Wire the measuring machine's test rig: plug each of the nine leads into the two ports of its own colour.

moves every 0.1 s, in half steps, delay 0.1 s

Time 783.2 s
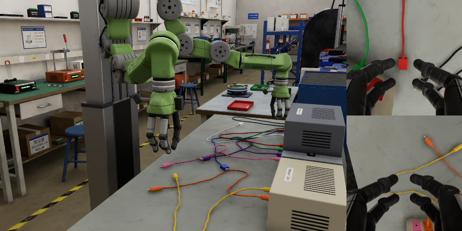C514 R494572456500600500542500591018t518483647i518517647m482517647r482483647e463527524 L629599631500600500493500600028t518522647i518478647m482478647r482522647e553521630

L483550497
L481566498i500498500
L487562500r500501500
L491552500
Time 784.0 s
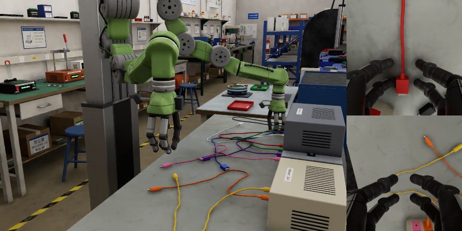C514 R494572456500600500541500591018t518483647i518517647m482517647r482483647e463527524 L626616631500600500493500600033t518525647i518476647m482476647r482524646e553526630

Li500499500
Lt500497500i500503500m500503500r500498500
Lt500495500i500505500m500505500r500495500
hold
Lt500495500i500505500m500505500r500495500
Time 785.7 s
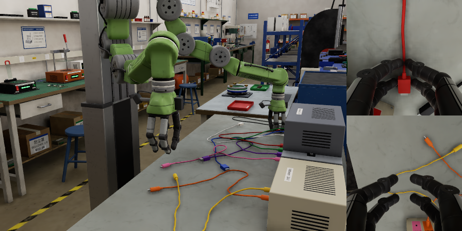C514 R494572455500600500541500591018t518483647i518517647m482517647r482483647e463527524 L626615631500600500493500600000t518507648i518491648m482482647r482519647e553526630

Lt500491496i500512495m500510497r500490497
Lt500478487i500530482m500528487r500472487
Lt500468478i500543468m500541475r500459475
Lt500466476i500546464m500543471r500457472
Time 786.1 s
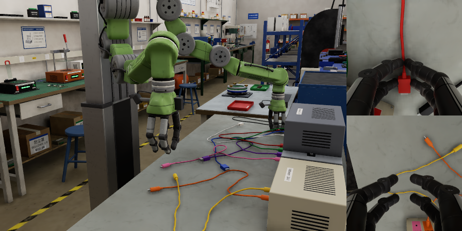C514 R494572455500600500542500591018t518483647i518517647m482517647r482483647e463527524 L626615631500600500493500600000t518506648i518492648m482484646r482517646e554526630

Li500544465m500543472
Lr500458473
L496500500i500543466
L496488500
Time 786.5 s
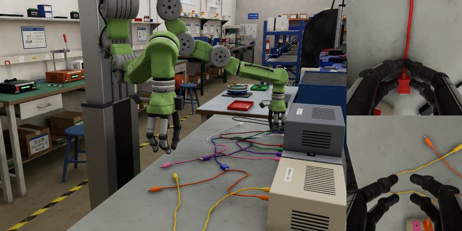C514 R494572456500600500541500591018t518483647i518517647m482517647r482483647e463527524 L626616631500600500493500600000t518505647i518494647m482485646r482516645e553526630

L497470499
L500448500
L498440501
L496448502
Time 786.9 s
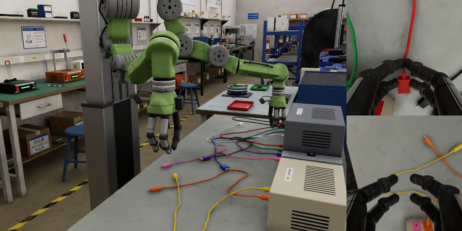C514 R494572456500600500541500591018t518483647i518517647m482517647r482483647e463527524 L626609631500600500493500600000t518505647i518494647m482485646r482516645e551525630

L496462502
L498478501
hold
hold
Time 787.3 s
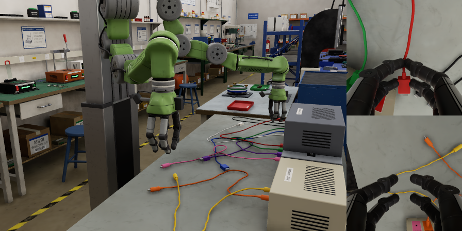C514 R494572455500600500542500591018t518483647i518517647m482517647r482483647e463527524 L626602631500600500492500600000t518505647i518494647m482485646r482516645e550523630

hold
hold
L496498497500508500500
L496498495500518500500
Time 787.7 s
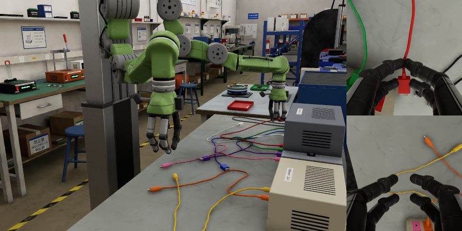C514 R494572456500600500541500591018t518483647i518517647m482517647r482483647e463527524 L626602631500600500493500600000t518505647i518494647m482485646r482516645e550523630

L495500494500526500500
L497498493497532499500
L497498493497534499500t500469478
L497498493498534501500
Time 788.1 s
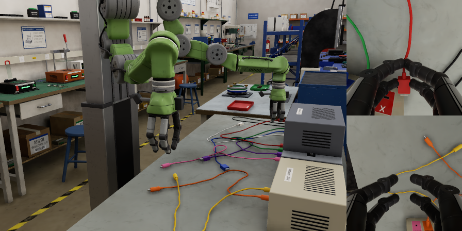C514 R494572455500600500542500591018t518483647i518517647m482517647r482483647e463527524 L625602629500600499513501599000t518504647i518494647m482485646r482516645e550524630

L494500492500534500500
L497500493500534500500
L502510490498530501500
L512520488498524501500
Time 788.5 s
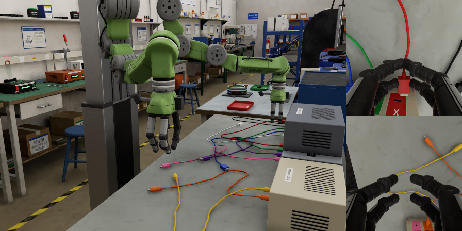C514 R494572456500600500542500591018t518483647i518517647m482517647r482483647e463527524 L625602628499600498536502593000t518504647i518494647m482485646r482516645e549524629

L520522486500514500500
L525516488
L516508492499500498500
hold
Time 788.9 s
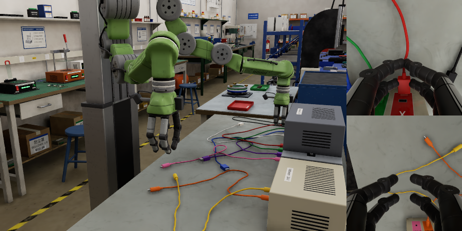C514 R494572455500600500542500591018t518483647i518517647m482517647r482483647e463527524 L629607625498600498544502590000t518504647i518494647m482485646r482516645e555523628

hold
hold
hold
hold
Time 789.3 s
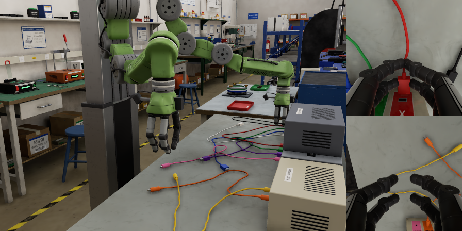C514 R494572456500600500542500591018t518483647i518517647m482517647r482483647e463527524 L629607625499600498544503590000t518504647i518494647m482485646r482516645e556523628

L506498493
L512498488
L515498489
L510498493
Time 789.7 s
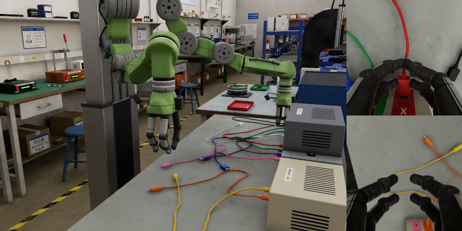C514 R494572456500600500542500591018t518483647i518517647m482517647r482483647e463527524 L631607623499600498544503590000t518504647i518494647m482485646r482516645e557522627

L509498496
L511498495
L511496495
hold
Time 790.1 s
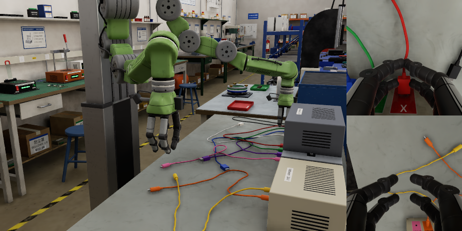C514 R494572456500600500541500591018t518483647i518517647m482517647r482483647e463527524 L633607623498600498544503590000t518504647i518494647m482485646r482516645e560520627

hold
hold
L509496496
L511494495
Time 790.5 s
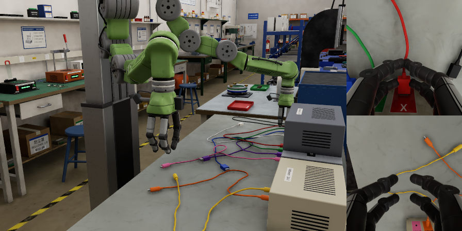C514 R494572456500600500541500591018t518483647i518517647m482517647r482483647e463527524 L633607623498600498544503590000t518504647i518494647m482485646r482516645e561520627

L516492492
L522492490
hold
hold
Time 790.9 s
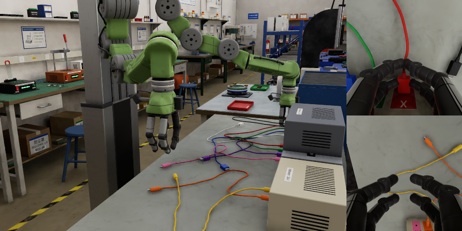C514 R494572456500600500541500591018t518483647i518517647m482517647r482483647e463527524 L634607622498600498544503590000t518504647i518494647m482484646r482515645e563518626

hold
hold
L505496497
L498496501
L496496502
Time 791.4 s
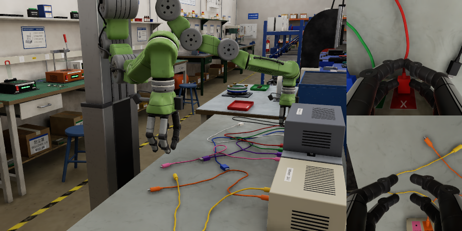C514 R494572456500600500542500591018t518483647i518517647m482517647r482483647e463527524 L634607622498600498544503590000t518504647i518494647m482485646r482516645e563518626

hold
L497496499
hold
Lt500469479i500542467m500542473r500459474
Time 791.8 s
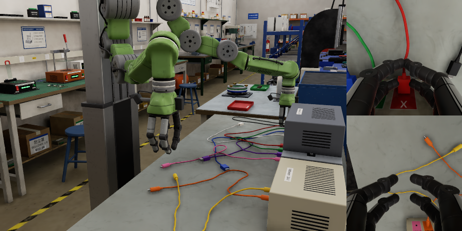C514 R494572456500600500542500591018t518483647i518517647m482517647r482483647e463527524 L634607622499600498544503590000t518504647i518494647m482485646r482516645e561520626

Lt500479486i500531478m500533482r500468483
L499496498t500500496i500506494m500512495r500488495
Lt500515500i500487500m500496501r500503501
Lt500518501i500483501m500494501r500505501
Lt500518502i500481502m500494501r500505501
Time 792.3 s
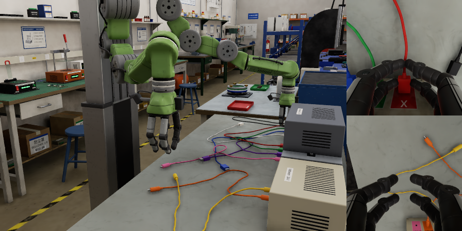C514 R494572456500600500541500591018t518483647i518517647m482517647r482483647e463527524 L634606622499600498544502590004t518511645i518491645m482483646r482518646e561520626

L498496501t500507501i500490501m500495500r500504501
L493478503t500501500i500498500m500498500r500502500
L488454503t500498500m500500499
L481430498500504500500m500501500r500499500
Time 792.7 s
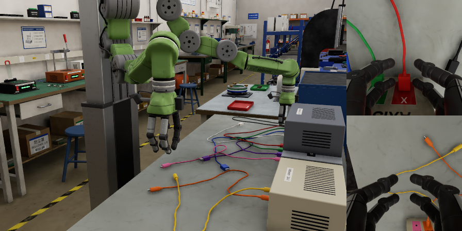C514 R494572455500600500542500591018t518483647i518517647m482517647r482483647e463527524 L634604622499600498544502590029t518522647i518478647m482478647r482522647e560520626

L473422489500510500500r500499500
L450448468500522500500
L430484449501532502500
L418504439501538502500e431536479
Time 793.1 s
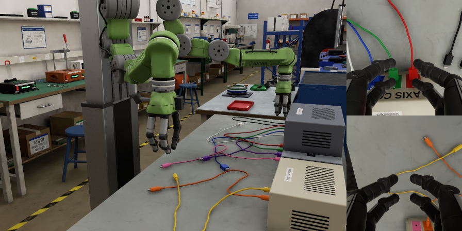C514 R494572456500600500542501591018t518483647i518517647m482517647r482483647e463527524 L626592618500600498553502585027t518521647i518479647m482479647r482521647e552519626

L418506437501540502500
L416508438501540502500
L416506438499540503500
L414508439499540503500
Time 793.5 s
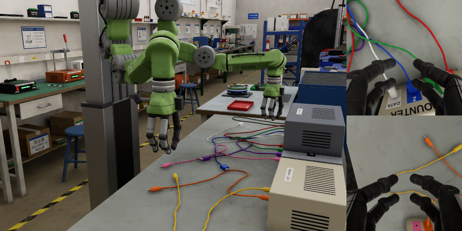C514 R494572455500600500541500591018t518483647i518517647m482517647r482483647e463528524 L610593605500600499574501567027t518521647i518479647m482479647r482521647e536526622

L416508438498540501500
L416508438500540500500
L416506438501540502500
L416506438499540503500
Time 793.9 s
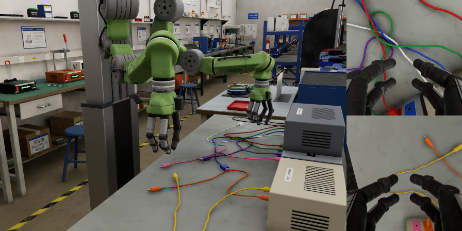C514 R494572455500600500541500591018t518483647i518517647m482517647r482483647e463528524 L593594592500600500590500544027t518521647i518479647m482479647r482521647e523529620

L418506439498540501500
L417508440498540501500
L417506440500540500500
L416506438501540502500
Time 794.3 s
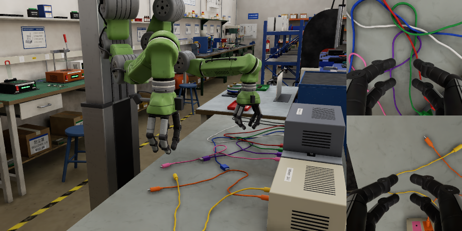C514 R494572455500600500541500591018t518483647i518517647m482517647r482483647e463528524 L579595581500600500598500520027t518521647i518479647m482479647r482521647e512531620

L417506440499540503500
L418506439498540501500
L418506439498540501500
L417506440498540501500
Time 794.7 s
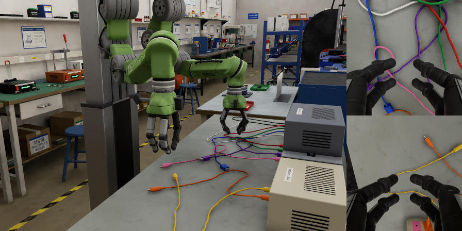C514 R494572455500600500542500591018t518483647i518517647m482517647r482483647e463528524 L560596566501600500599499488027t518521647i518479647m482479647r482521647e506532621

L417506440498540501500
L419506441498538501500
L422506442499538503500
L433504452499532503500
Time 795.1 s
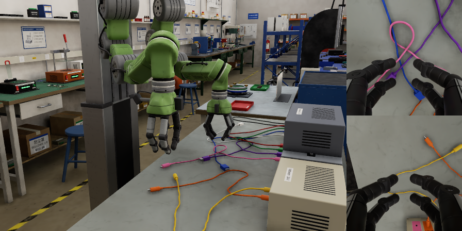C514 R494572455500600500541500591018t518483647i518517647m482517647r482483647e463528524 L543598553501600500592499461027t518521647i518479647m482479647r482521647e503533620

L451502466498528501500
L474500481498542501500
L489500496498562501500
L497500504500572500500
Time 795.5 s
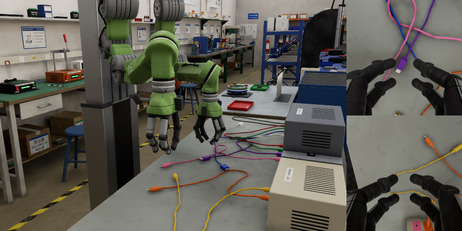C514 R494572455500600500541500591018t518483647i518517647m482517647r482483647e463528524 L535598546500600500581500442027t518521647i518479647m482479647r482521647e503533617

L499498503500568500500
L501498502500544500500
hold
L499500503
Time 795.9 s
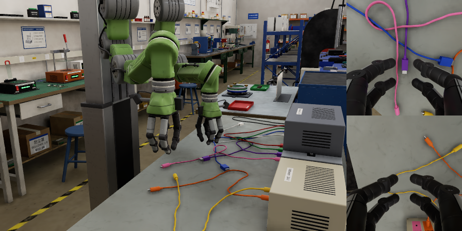C514 R494572455500600500542500591018t518483647i518517647m482517647r482483647e463528524 L535598547500600500547500412027t518521647i518479647m482479647r482521647e503535617

hold
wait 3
L500500504
hold
hold
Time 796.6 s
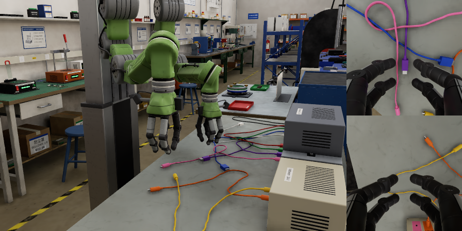C514 R494572455500600500542500591018t518483647i518517647m482517647r482483647e463528524 L535599547500600500548500412027t518521647i518479647m482479647r482521647e503535617

hold
L482512489
L461528474
L447540463
L445544457
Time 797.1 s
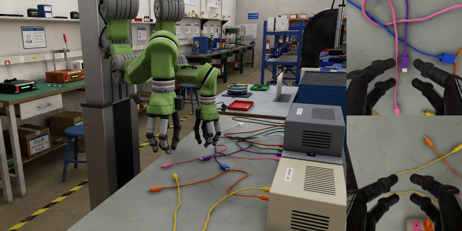C514 R494572455500600500542500591018t518483647i518517647m482517647r482483647e463528524 L531601544500600500548500412027t518521647i518479647m482479647r482521647e502535616

L453544465
L465544477
L482540491
L493534503
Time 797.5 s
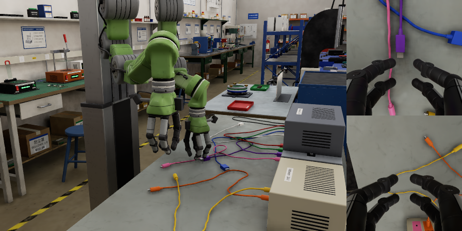C514 R494572455500600500541500591018t518483647i518517647m482517647r482483647e463528524 L522611537500600501548500412027t518521647i518479647m482479647r482521647e502538610

L501520517
L506508526
L516500525
L526502523
